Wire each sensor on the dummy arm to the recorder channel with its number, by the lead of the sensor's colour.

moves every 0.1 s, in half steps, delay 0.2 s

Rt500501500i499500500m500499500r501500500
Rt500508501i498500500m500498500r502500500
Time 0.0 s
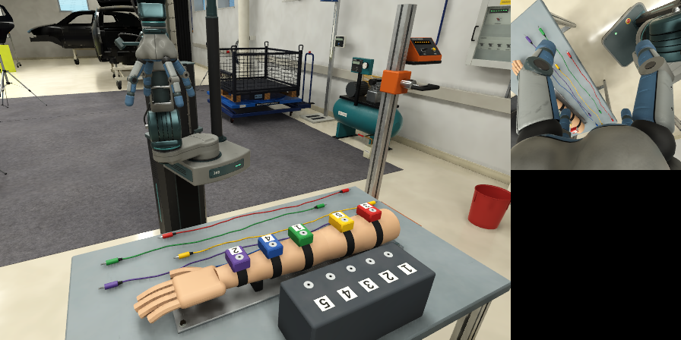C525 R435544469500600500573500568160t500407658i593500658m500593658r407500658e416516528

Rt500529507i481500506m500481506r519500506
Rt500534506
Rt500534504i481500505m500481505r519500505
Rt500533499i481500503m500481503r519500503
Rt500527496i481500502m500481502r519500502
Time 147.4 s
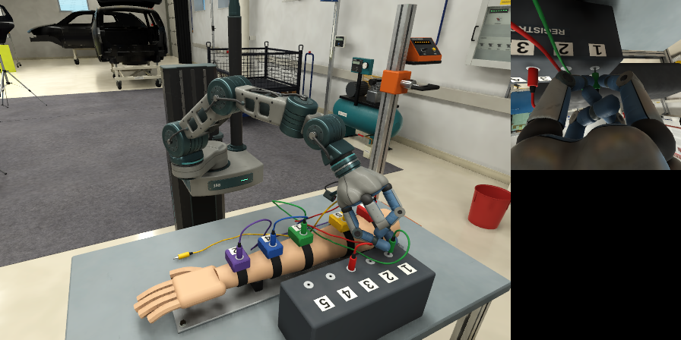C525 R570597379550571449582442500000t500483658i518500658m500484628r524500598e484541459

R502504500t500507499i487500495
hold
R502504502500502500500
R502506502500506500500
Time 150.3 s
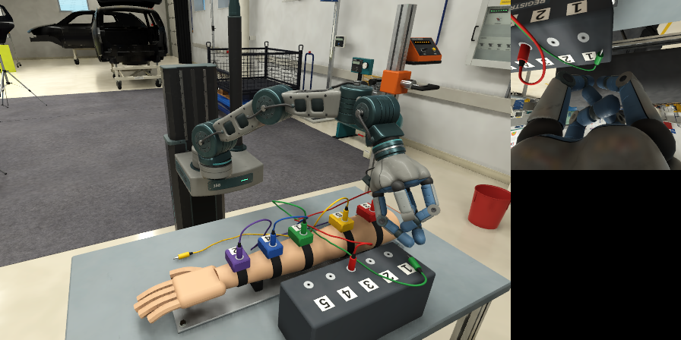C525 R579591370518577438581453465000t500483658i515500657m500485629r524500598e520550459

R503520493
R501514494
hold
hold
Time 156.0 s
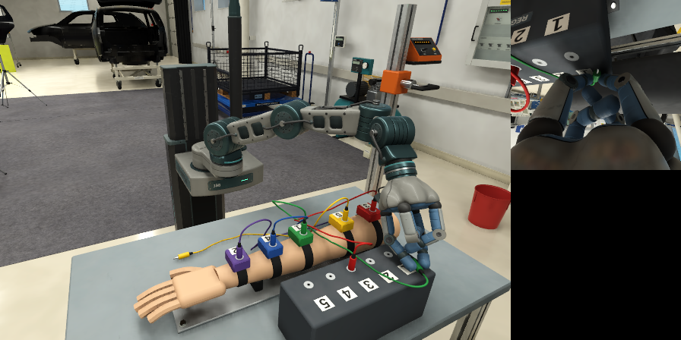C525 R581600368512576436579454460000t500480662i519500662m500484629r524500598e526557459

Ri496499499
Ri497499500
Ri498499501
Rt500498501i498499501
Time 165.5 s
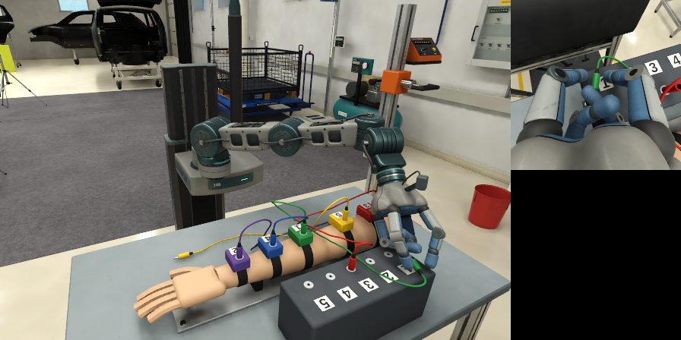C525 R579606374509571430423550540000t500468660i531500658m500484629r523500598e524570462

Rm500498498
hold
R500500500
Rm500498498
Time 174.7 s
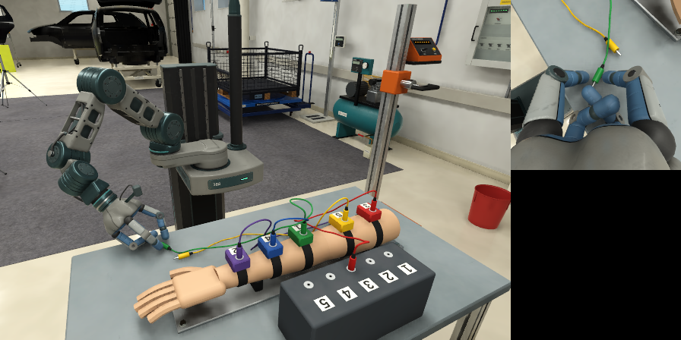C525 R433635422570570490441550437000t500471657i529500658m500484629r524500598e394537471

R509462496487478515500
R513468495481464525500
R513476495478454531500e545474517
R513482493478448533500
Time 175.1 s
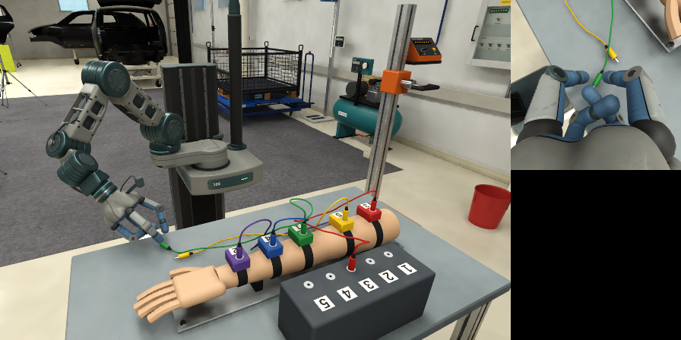C525 R434627422566575492444541428000t500471657i529500658m500484629r524500598e400531474

R513484495480446533500
R515486493482444530500
R515488493484442530500
R515490495488440529500
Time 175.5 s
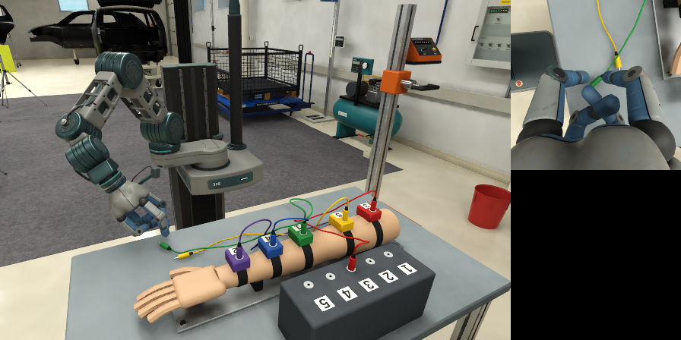C525 R436624421548588502469518407000t500471657i529500658m500484629r524500598e409527476

R517492494492440528500
R517494492496440528500
R515496493498438527500
R517498492501438524500
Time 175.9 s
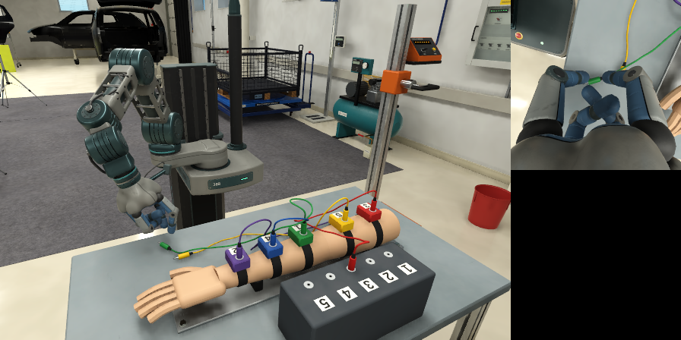C525 R439622420524597511515508401000t500471657i529500658m500484629r524500598e419525474

R517500494505438523500
R517502494509438523500e550520477
R515504495511438522500e556522474
R515504495515438521500
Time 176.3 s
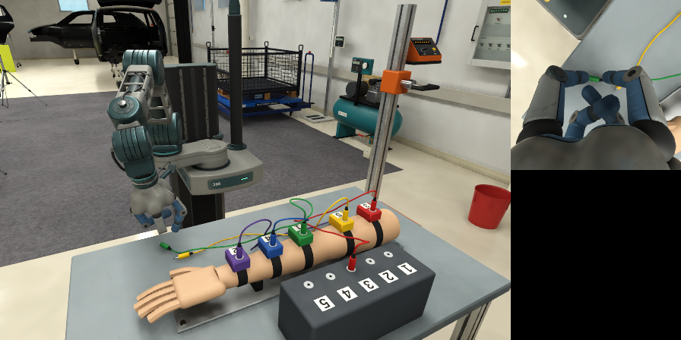C525 R441622418504598518550514415000t500471657i529500658m500484629r524500598e428528470

R517506492517438521500
R515510495521438520500
R514510497525440519500
R512512497528440518500
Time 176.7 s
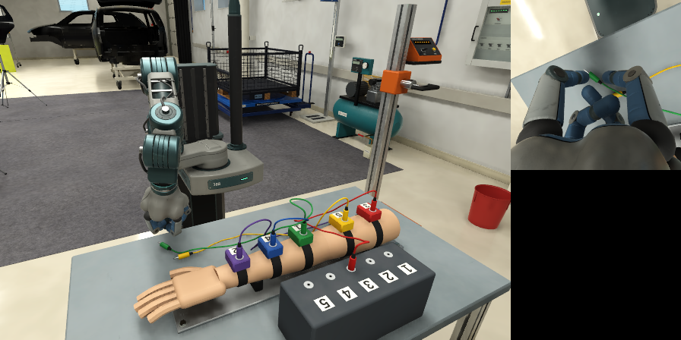C525 R444622417481595525579530447000t500471657i529500658m500484629r524500598e442531462

R511514496530442518500
R509514496534444517500
R508514498536446517500
R506514501534454515500
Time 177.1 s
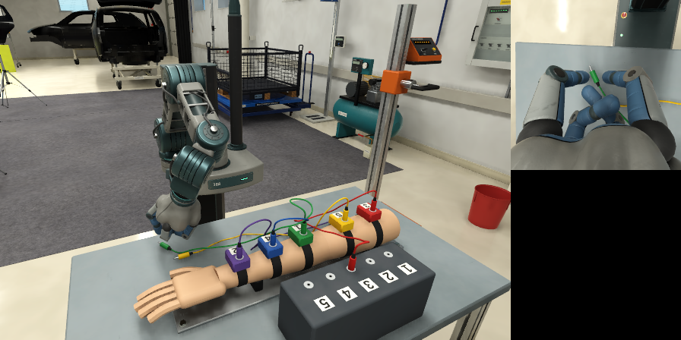C525 R446624416459586531589545491000t500471657i529500658m500484629r524500598e462536451

R502512502530462514500
R500512500522472510500
R502510500516482507500
R500506500509490504500
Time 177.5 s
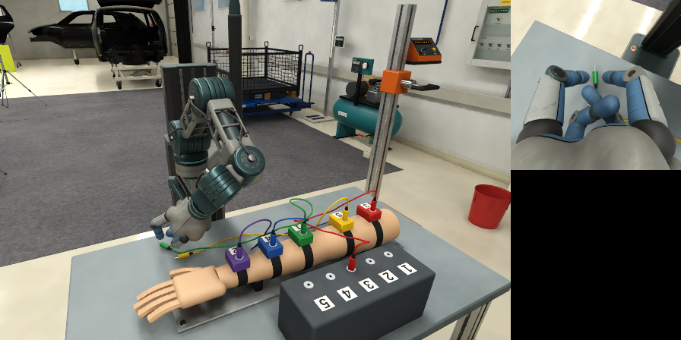C525 R447626416442574534581550529000t500471657i529500658m500484629r524500598e477542444

R500506500505494503500
R498504500502496502500
hold
hold
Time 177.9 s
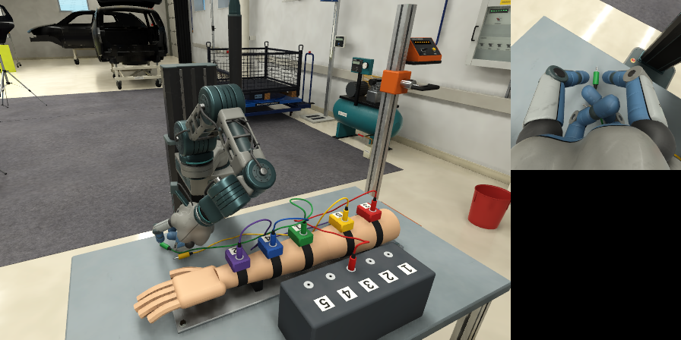C525 R447627416438571534578550538000t500471657i529500658m500484629r524500598e480544443

hold
hold
R495508503
R489518506500498500500
R488528509500496500500
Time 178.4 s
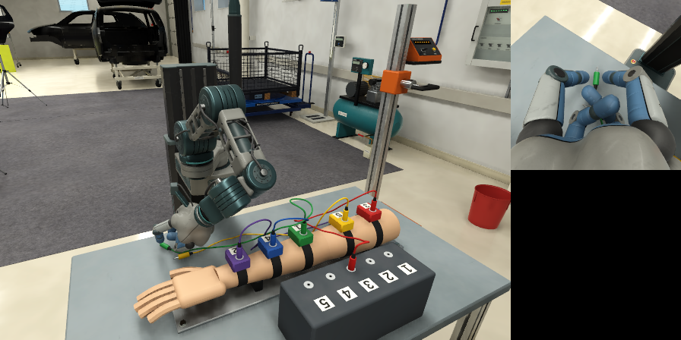C525 R447628416438570534578550538000t500471657i529500658m500484629r524500598e479544443

R493532506500496500500
R497528503
R498522500500498498500
R498514500
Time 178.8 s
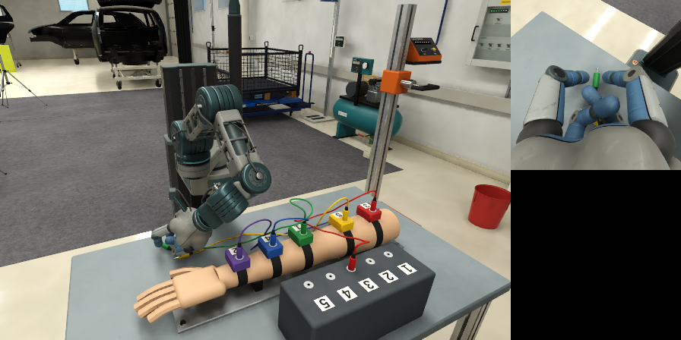C525 R445633418437570533576550540000t500471657i529500658m500484629r524500598e478545443

R500508500
R500506500
hold
hold
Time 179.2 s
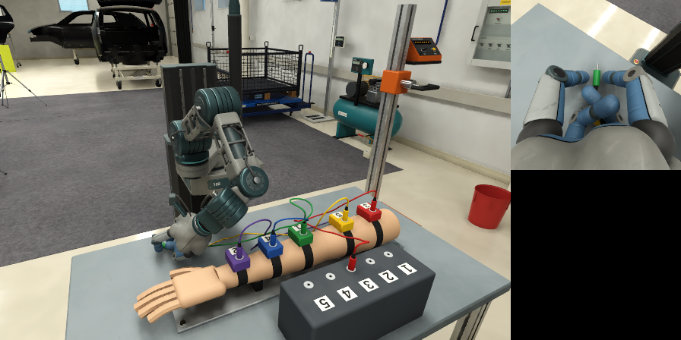C525 R444636418437571532577550540000t500471657i529500658m500484629r524500598e477545443

hold
hold
Rt500513500i493500501
hold
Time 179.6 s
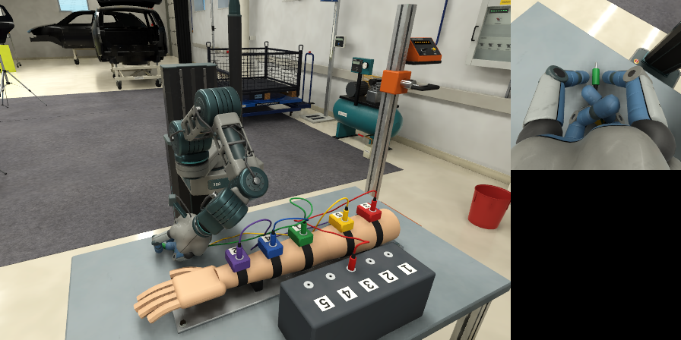C525 R444636418437571532577550541000t500471657i529500658m500484629r524500598e477545443

Ri493500501
Rt500512498i491500499
Rt500516496
Rt500520494i492500498
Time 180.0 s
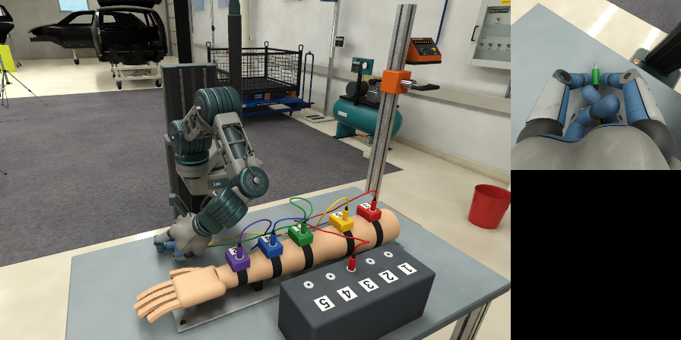C525 R444636418437571532576550540000t500478659i522500659m500484629r524500598e477545443

Rt500523490i489500497
Rt500525486i487500495
R502508502502500498500t500522487i484500493
R502508502t500519488i484500492
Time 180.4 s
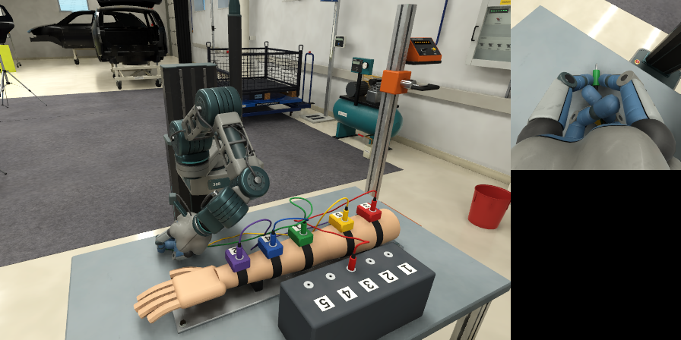C525 R444635418436570532576551540000t500482660i519500659m500484629r524500598e477545443

Rt500517489
Rt500517489
Rt500517489i484500492
Rt500518488
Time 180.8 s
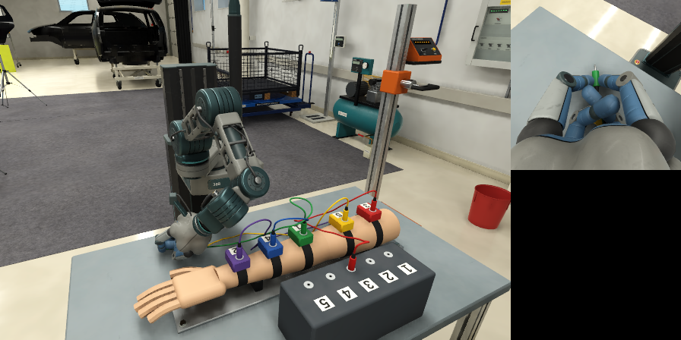C525 R444636418436570532576551540000t500483658i519500659m500484629r524500598e477546443

hold
Rt500519489
Rt500519491
R500504500t500519492
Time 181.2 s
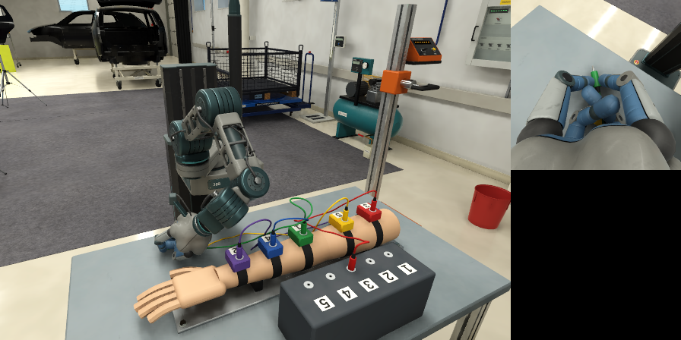C525 R444636418436570532576551540000t500484656i519500659m500484628r524500597e477546443

R500500500
R498498500
hold
R498500500
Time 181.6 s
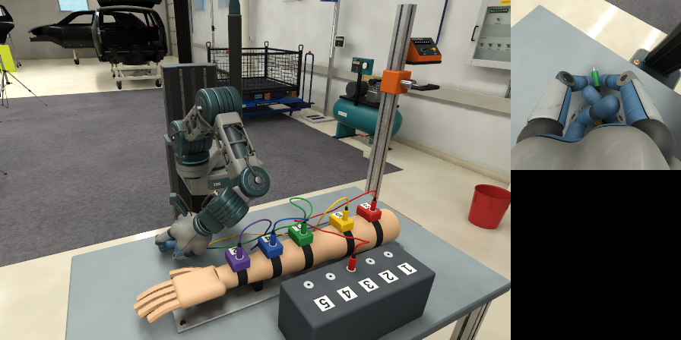C525 R444635418436570532576551541000t500484658i519500659m500485629r524500597e477545443

hold
R500498500
R500492500
R500482500
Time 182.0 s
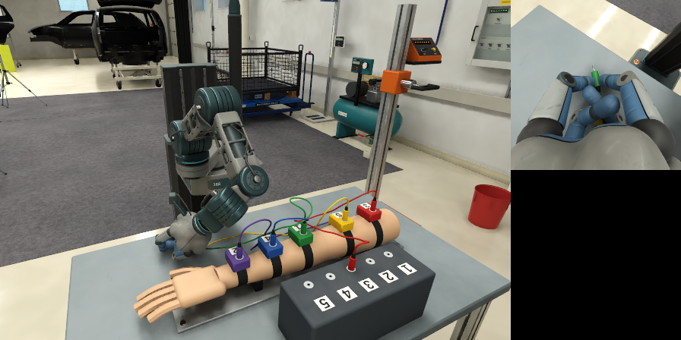C525 R444635418437571532576550540000t500485658i520500659m500485629r524500598e477545443

R500472500
R502458498497502497500
R503440495493506495500
R509422492488510490500
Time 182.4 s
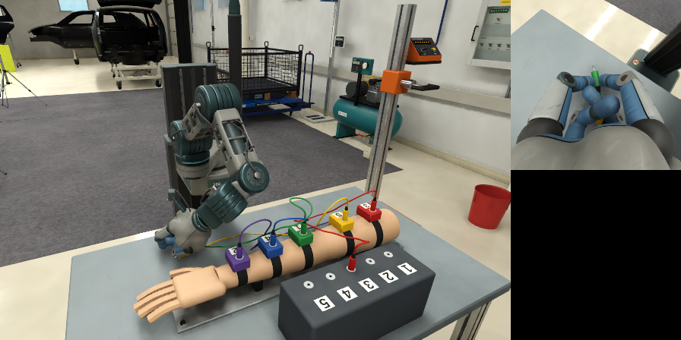C525 R444631418437571532577550540000t500485658i520500659m500485629r524500598e476541445

R518406488480514484500
R525396482470520476500
R532394479465526471500e469438558
R542398475462528467500e468444562
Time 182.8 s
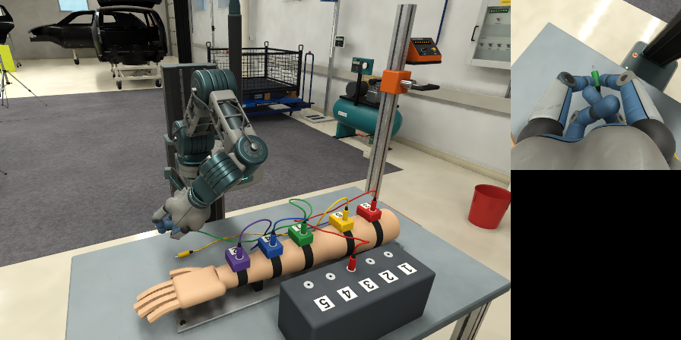C525 R447614415447580528584546528000t500485658i520500659m500485629r524500598e471530453

R553406468460530466500e462456563
R558414465458530464500e446466565
R566422463458530464500e428474566
R574428464458530464500e418480565
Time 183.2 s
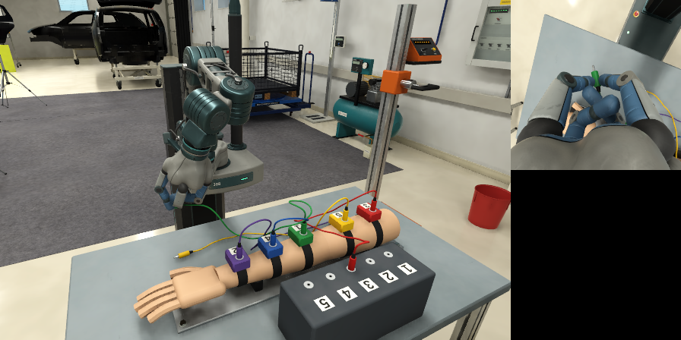C525 R459591408476597507597525495000t500485658i520500659m500485629r524500598e463520466

R580432464459528464500e420484558
R587438465457528462500
R595446465457528462500
R599456466457528460500
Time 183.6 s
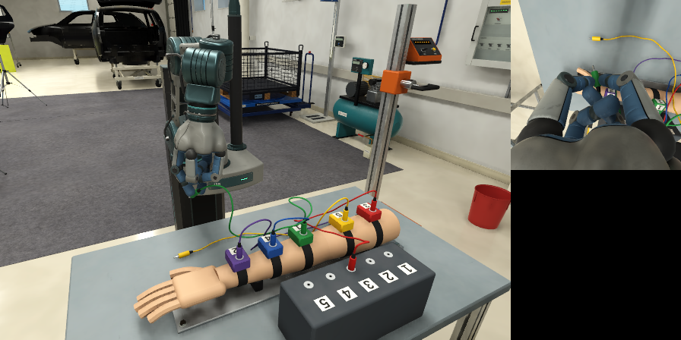C525 R473579401495599484596500473000t500485658i520500659m500485629r524500598e450517478

R604462468457528460500
R606468469459528462500
R612474470459528464500
R620482470465524469500
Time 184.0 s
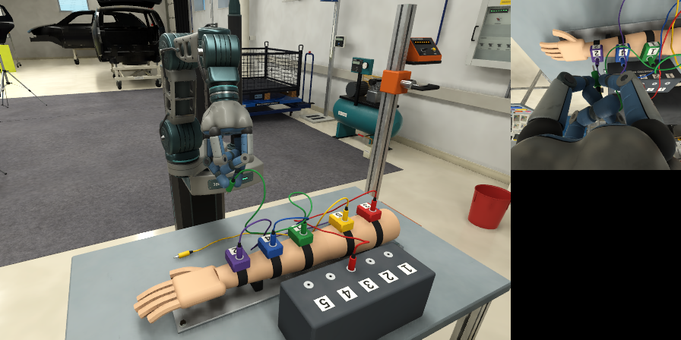C525 R496568392515586450583462458000t500485658i520500659m500485629r524500598e448515484

R627486471473516477500
R633492473483510487500
R636500475
R635512481
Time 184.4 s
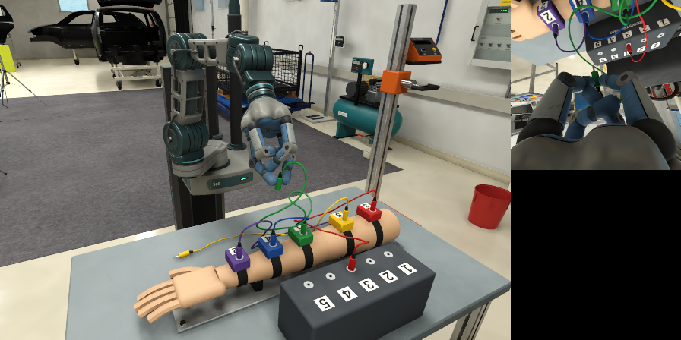C525 R518564386520572434569442458000t500485658i520500659m500485629r524500598e461517480

R632522484
R629538489
R623554492e604550472
R605568494e589550477
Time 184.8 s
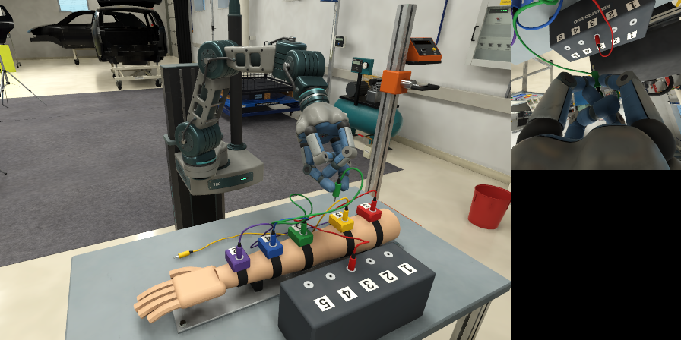C525 R546567382520571433568441457000t500485658i520500659m500485629r524500598e485523472

R579578495
R554576497
R534568497
R518552498
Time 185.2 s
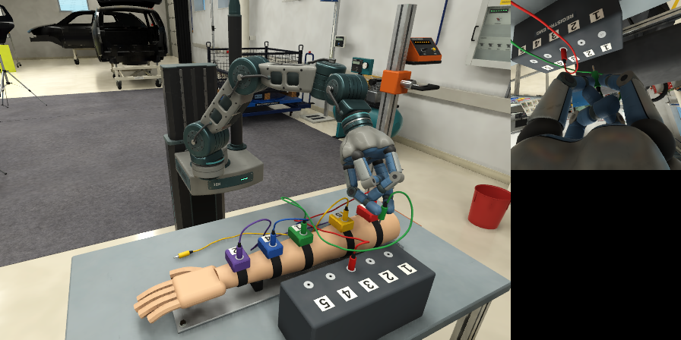C525 R566581380520571432568441458000t500485658i520500659m500485629r524500598e501532468

R510538500
R504524501
R502514498
R500508500
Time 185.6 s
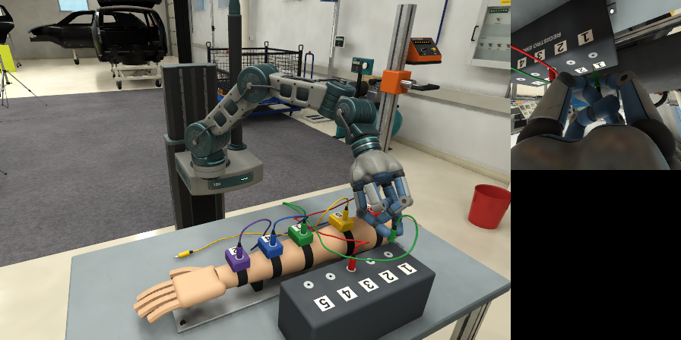C525 R570591380520571432568440458000t500485658i520500659m500485629r524500598e503535467

hold
R500500500
hold
hold
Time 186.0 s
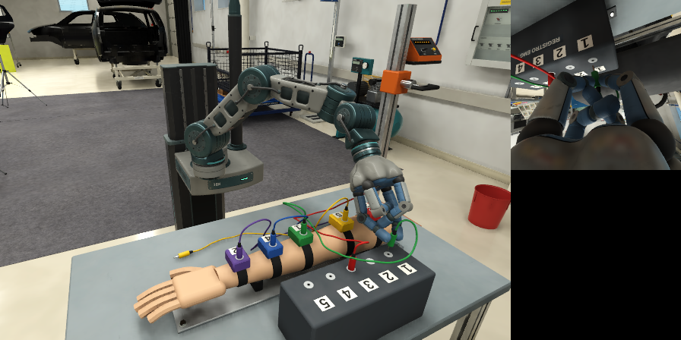C525 R570593380520571432568440458000t500485658i520500659m500485629r524500598e503535467

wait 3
R498504500500500498500
R498508500499500496500
R498510500499500496500
R500508500501498496500
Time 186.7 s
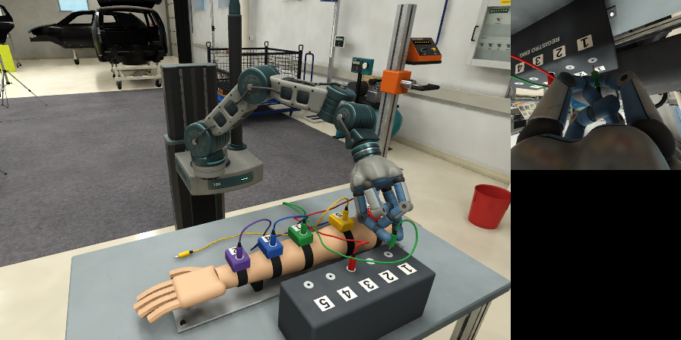C525 R570593380520570432568440458000t500485658i520500659m500485629r524500598e503535467

R500508500
R500508498
R500508500
R500508500
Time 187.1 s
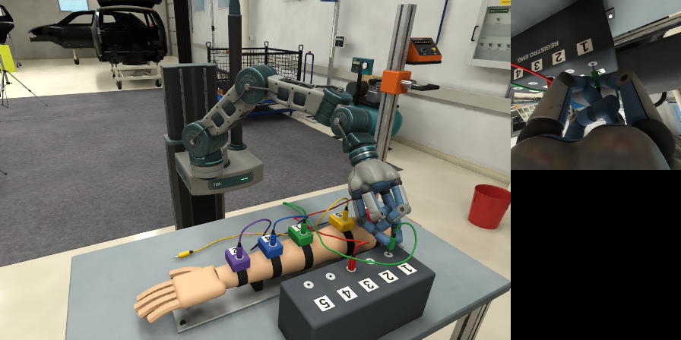C525 R570595380523570432567438458000t500485658i520500659m500485629r524500598e502535466

R498506500
R500506500
R500506500
hold
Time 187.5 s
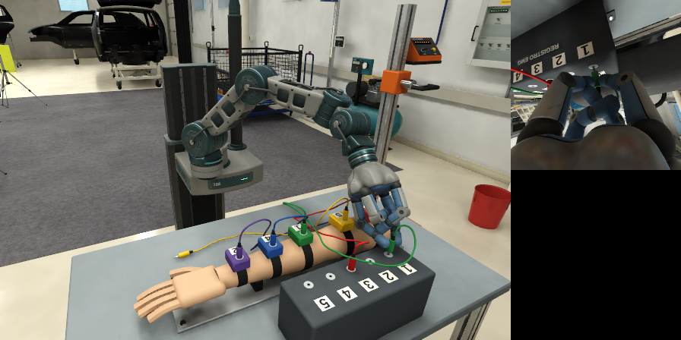C525 R570596380523570432567438459000t500485658i520500659m500485629r524500598e502535466

hold
R500506500500508500500
R500508502500512500500
R502508498500496502500
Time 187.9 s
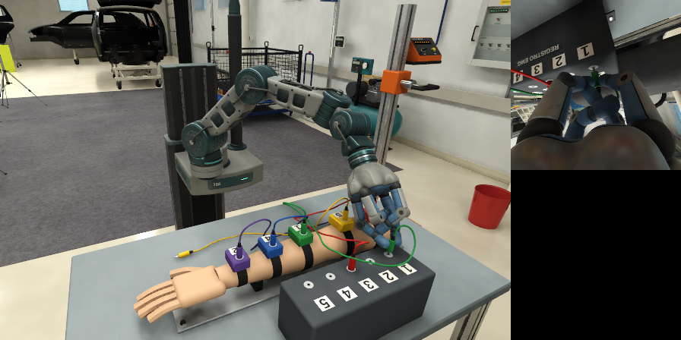C525 R570596380523570432566438458000t500485658i520500659m500485629r524500598e502535466

R499508494500482502500
R497508495500488500500
R500508500500504500500
hold
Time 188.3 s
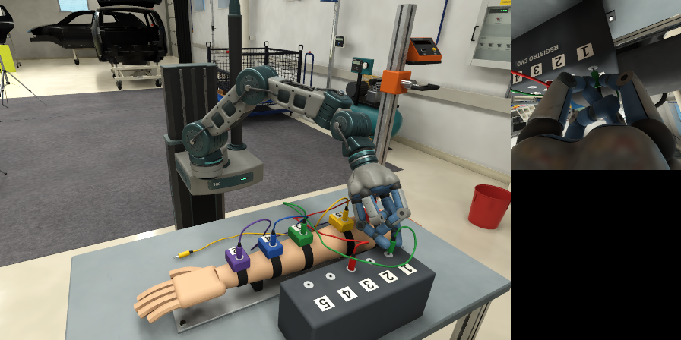C525 R570597379525570433568438461000t500485658i520500659m500485629r524500598e500535466

hold
hold
R500504500
hold
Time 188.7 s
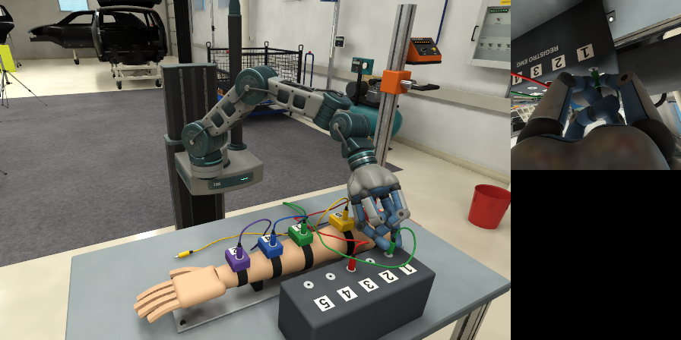C525 R570597380523569432566438459000t500485658i520500659m500485629r524500598e502535466

Rt500489498i504500500
Rt500490498i506500500
Rt500490497i507500500
Rt500489499
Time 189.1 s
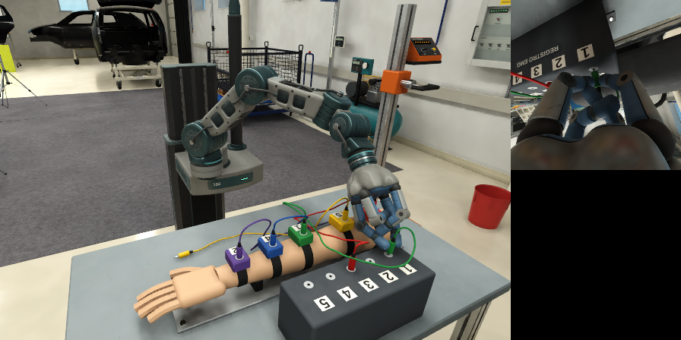C525 R570597380523569432566438459000t500482656i521500659m500484628r524500598e502536466

Rt500497501i501500499
Rt500501503i498500499
hold
Rt500503501i498500499
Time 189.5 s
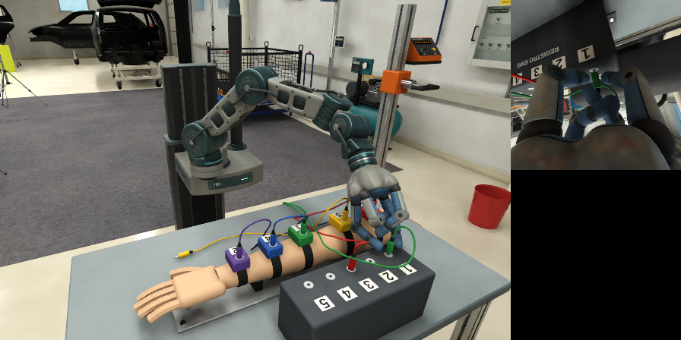C525 R570598380523570432567438459000t500471656i526500659m500484629r524500598e502536466

Rt500502500i499500499
hold
hold
R502492500500502508500
R503486497498502519500
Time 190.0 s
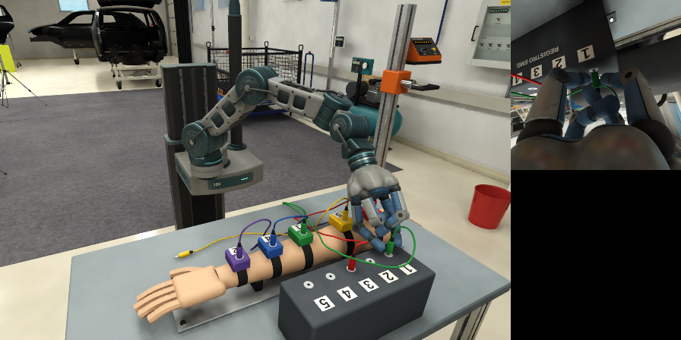C525 R570598380523570432567438459000t500476657i524500658m500484629r524500598e502536466

R508482498496500521500
R506484499496500521500
R502486498497502517500
R504492499498502511500
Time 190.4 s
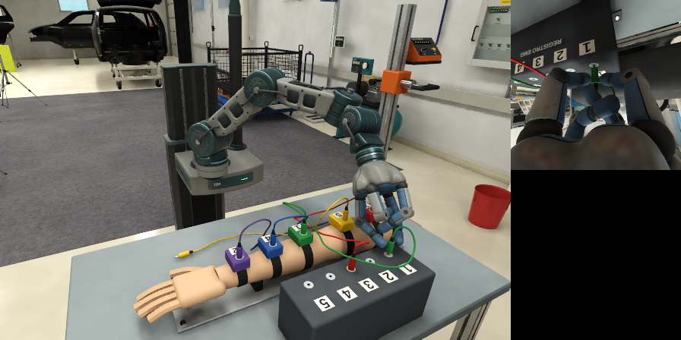C525 R570595379513571431574447459000t500476657i524500658m500484629r524500598e509537467

hold
hold
hold
hold
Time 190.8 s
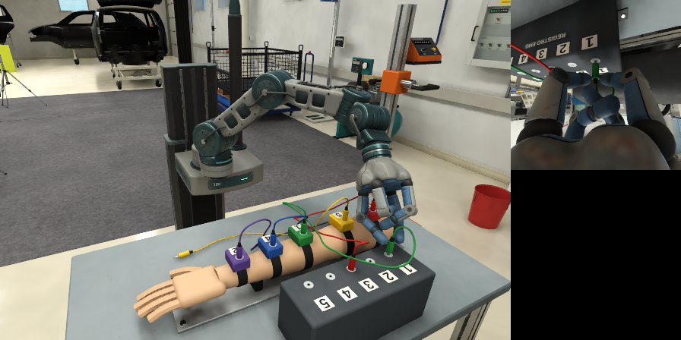C525 R571594379509571430576450459000t500476657i524500658m500484629r524500598e513538467

Rt500510500i493500500
Rt500512501
Rt500513500i493500501
Rt500510498i491500499
Rt500514495i492500500
R500500500t500520491i491500499
